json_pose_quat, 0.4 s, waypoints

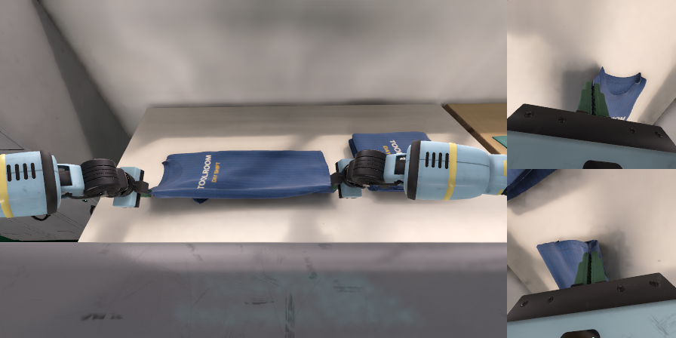R 463 -281 865, 37 0 -93, -93 1 -37, 4. L 433 356 865, 36 0 -93, 93 1 36, 4. Base. Head 0 52. Camera 93 0 1431, 62 0 -79, 0 -100 0
{"right": {"position": [0.463, -0.281, 0.865], "rotation": [0.132, -0.691, 0.699, -0.131], "gripper": 0.004}, "left": {"position": [0.433, 0.356, 0.865], "rotation": [0.131, 0.691, 0.699, 0.130], "gripper": 0.004}, "base": [0.000, 0.000, 0.000], "head": [0.000, 0.908]}

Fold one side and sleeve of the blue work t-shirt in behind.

{"right": {"position": [0.434, -0.281, 0.844], "rotation": [0.149, -0.688, 0.695, -0.148], "gripper": 0.002}, "left": {"position": [0.410, 0.357, 0.846], "rotation": [0.148, 0.687, 0.696, 0.147], "gripper": 0.000}}
